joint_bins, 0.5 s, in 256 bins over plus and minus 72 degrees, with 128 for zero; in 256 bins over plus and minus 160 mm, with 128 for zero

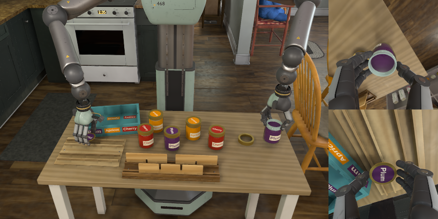R joints 68 52 -106 85 -53 -12 137, 493 -360 856, 4 -1 -100, 96 -27 4, 62, tips 0 -41 145, 23 37 147, 0 39 147, -23 38 147. L joints 82 69 -117 95 -56 -5 -17, 436 458 923, -1 -1 -100, 67 74 -1, 57, tips 0 36 144, 23 -31 146, 0 -38 147, -23 -31 146. Torso joints 913. Base. Camera 1536 79 1703, -83 -8 -55, -8 100 -2

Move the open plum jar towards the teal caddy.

128 128 128 128 128 128 128 121 128 128 128 128 128 128 128 128 128 128 128 128 130 131 132 145 120 121 149 84 128 128 128 128 128 128 128 128 128 128 128 128 128 128 128 128
